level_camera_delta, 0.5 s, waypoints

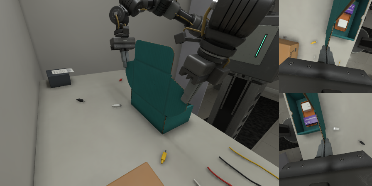R -53 170 598, 18 94 -29, -84 0 -54, 2. L 143 168 305, -14 97 20, 82 0 57, 2. Base. Camera 1159, 3 47 88, 100 -6 0

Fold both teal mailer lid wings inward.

R529501510500546501498 L519501519499453500498 B500500500
